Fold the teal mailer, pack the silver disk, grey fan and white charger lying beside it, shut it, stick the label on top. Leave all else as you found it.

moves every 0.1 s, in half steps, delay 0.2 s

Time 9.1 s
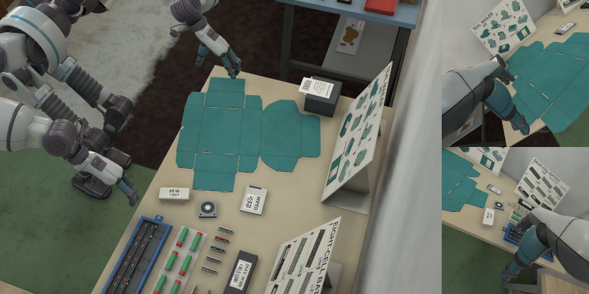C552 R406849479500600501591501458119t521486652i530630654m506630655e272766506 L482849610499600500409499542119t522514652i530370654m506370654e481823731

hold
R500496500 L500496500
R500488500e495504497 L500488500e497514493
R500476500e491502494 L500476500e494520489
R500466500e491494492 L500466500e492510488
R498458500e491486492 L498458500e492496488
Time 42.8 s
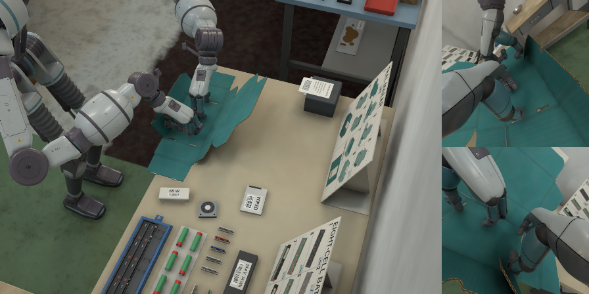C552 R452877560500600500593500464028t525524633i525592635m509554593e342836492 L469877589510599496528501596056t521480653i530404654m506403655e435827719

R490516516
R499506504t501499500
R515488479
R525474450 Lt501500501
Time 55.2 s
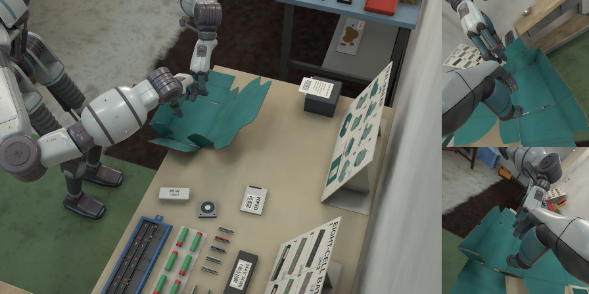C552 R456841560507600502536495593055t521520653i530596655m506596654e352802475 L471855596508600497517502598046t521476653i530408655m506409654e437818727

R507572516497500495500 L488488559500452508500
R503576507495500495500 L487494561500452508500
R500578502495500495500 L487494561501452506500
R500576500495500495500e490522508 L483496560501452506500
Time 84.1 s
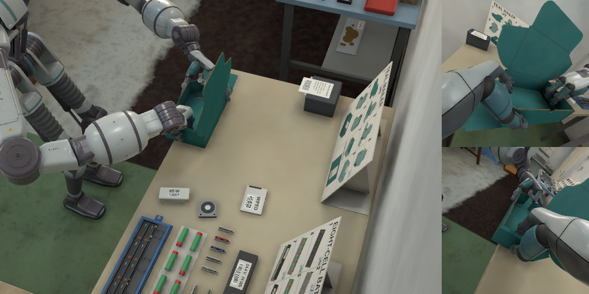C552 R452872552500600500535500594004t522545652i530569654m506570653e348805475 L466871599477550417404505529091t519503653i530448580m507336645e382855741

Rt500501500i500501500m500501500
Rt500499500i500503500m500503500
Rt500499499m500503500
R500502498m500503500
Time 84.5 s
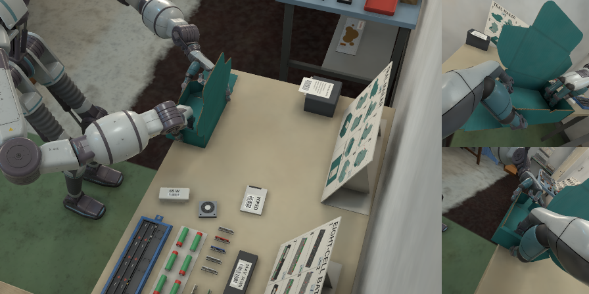C552 R452873553500600500534500594009t522542652i531571654m506572653e348806475 L466871599477550416404505529091t519503653i530448580m507336645e382855741

hold
Rm500500499
Ri500500499m500499500
Rt499498502i499500500m500502501
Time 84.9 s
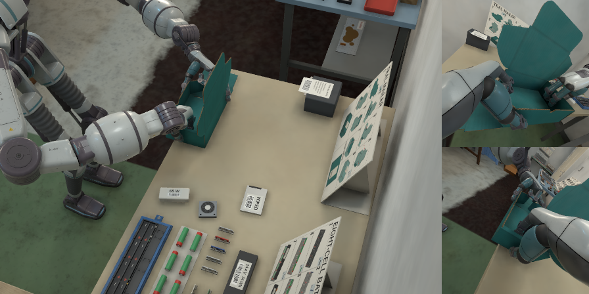C552 R452873553500600500534500594013t522541651i531574654m506575653e348806475 L466871599477550416404504529091t520503653i530448580m507336645e382855741

R500502500t500499501i499497499m500501501
Rt500506499i499493499m500499500e502494498
Rt500499500i499502500m500500501
Ri499505501
Rt500495501i500507500m500503500
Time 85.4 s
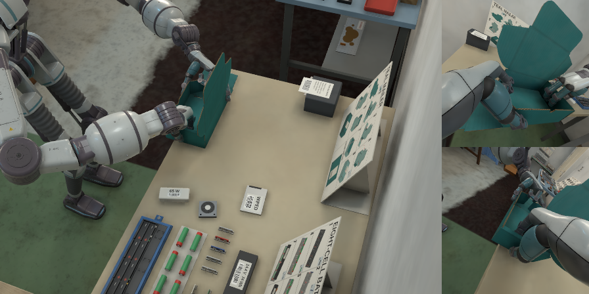C552 R452873553500600500534500594011t522542652i530572654m506575654e348805475 L466871599477550416404504529091t520503653i530448580m507336645e382855741

Rt500495501i500507500m500504500
Ri500503500m500504500
Rt500498500m500503500
hold
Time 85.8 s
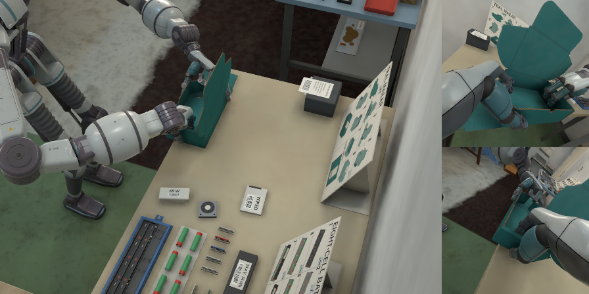C552 R452873553500600500534500594023t521537653i530581654m506580655e348805474 L466871599477550416404504529091t520503653i530448580m507336645e382855741

hold
Rm500499500
Ri501499500
hold
R500500500502500500500t500501500i500499500
R502496502509500498500t500504500
R502494502513500495500
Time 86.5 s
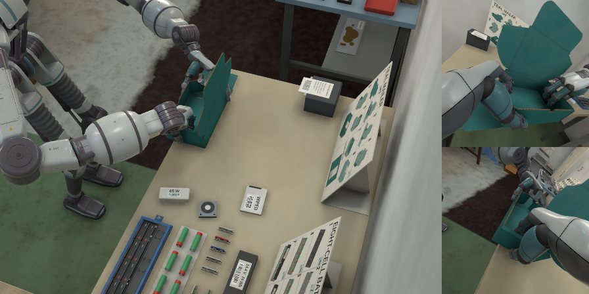C552 R452873553500600500534500594025t521536653i530581655m506581655e348805474 L466871599477550416404504529091t520503653i530448580m507336645e382855741

R498494498516500493500t500504500
R498496491518500494500t500504499i500495499m500498499
R498500491515500495500t502518494i500486496m500493497
R499500494511500496500t503529489i500478493m501489496
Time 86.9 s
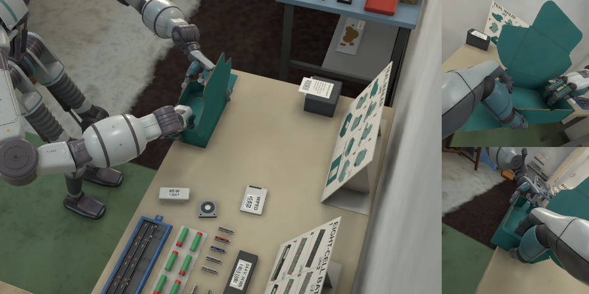C552 R452872553503600508534491594022t521538653i530581655m506581655e345807474 L466871599477550416404504529091t520503653i530448580m507336645e382855741

R499500496t504531487i499479492m501490496
Rt503528488m500493498
Ri499483493m500494498
R503500503498500500500i500482493m500493498
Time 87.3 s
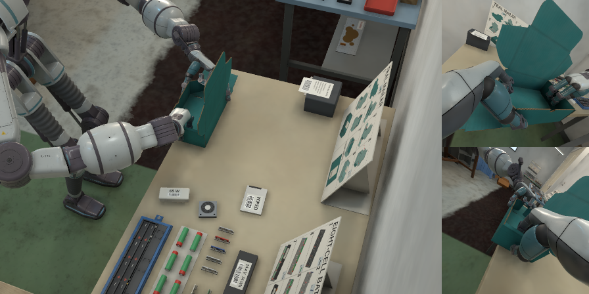C552 R452872552506598516534483592004t522548651i530571653m506573652e341808474 L466871599477550417404504529091t520503653i530448580m507336645e382855741

R503504505491500504500t504527488
R505506507482500506500
R504506509478500508500t504529488i500481493m500492497
R504508509478500508500
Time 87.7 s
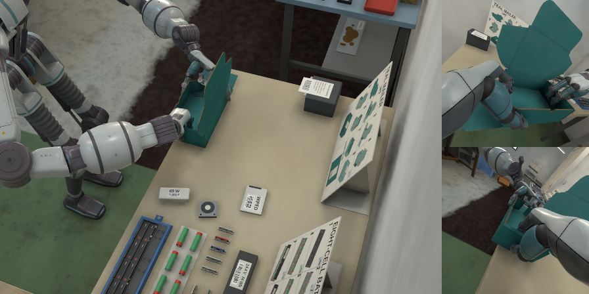C552 R452872552505599514534486593003t521548651i529571653m506572652e342808474 L466871599477550416404504529091t520503653i530448580m507336645e382855741

R505510507478500510500e538482506
R503512507478500510500
R503514507478500510500
R503514505478500508500t504531486i499484493
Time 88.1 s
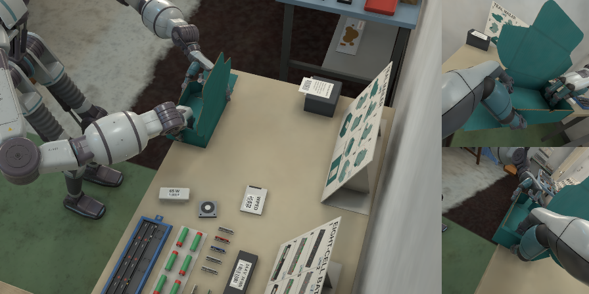C552 R452873552500600498535502594003t522547652i530570653m506571652e349805475 L466871599478550416404505528091t518503653i530448580m507335645e381856741

R503514503485500505500
hold
hold
Lt504507500m500497499
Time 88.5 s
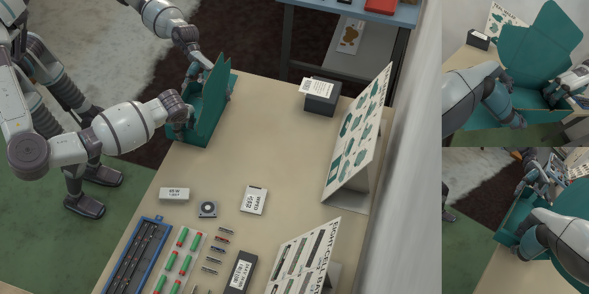C552 R452873553495599485534516592003t522546652i529569652m506570651e355802476 L466871599478550416404505528091t518503653i530448580m507335644e381855740

Lt507511499m500496498
Lt510511499m500496497
Lt507508498
Lt499498500m499502501
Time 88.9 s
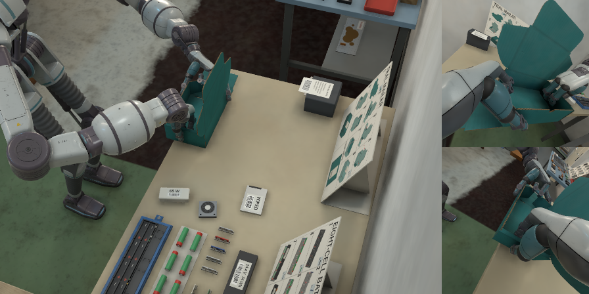C552 R452873553495599484534517592003t521545652i529569652m506570651e355802476 L466871599477550416404504529099t521509653i530448580m507331643e381855741

Lt494494501m500503502
Rt504533485i501486494 Lt494494501
Lt497496501m500504503
Lm500505504
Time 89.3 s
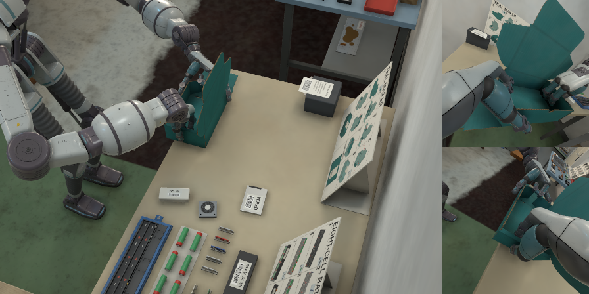C552 R452873553495599484534517592003t522545652i529569652m506570651e355802476 L466871599476550417404503529102t524512652i530448580m507331642e382855740

Lt499498500m500506504
Lt498496500m500506504
Lt498496501m500506504
Rt502529487i499488495m501495498 Lt498496501
Rt501523491i499492497m500498499 Lt499498501
Rt501518494i499496499m500499500 Lt500498501m501505502
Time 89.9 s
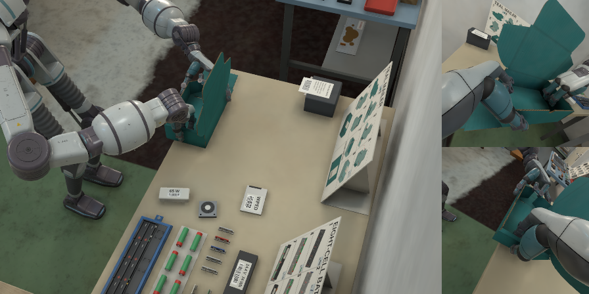C552 R452873553495599484534517592003t522546652i531569652m506570651e355802476 L466871599477550417404503528096t520507653i530448580m507333644e382855740

Rt500514495i499498500m500500501
Rt500512496i500499500m500500501
Rt500510497m500500501
Rt499509498i500499500
Rt499508498
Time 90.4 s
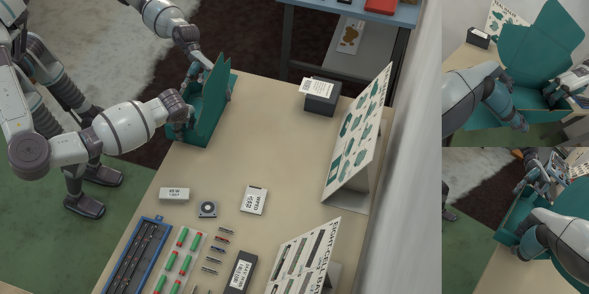C552 R452873553495599484534517592005t522546652i530571653m506572652e355802476 L466871599476550417404503529098t520510653i530448580m507333643e382855741

Rt500507498
Ri500499500 Lt502496500m499499500
Lt502495500
Rt500510497i500497499m500498499 Lt503493500m499499501
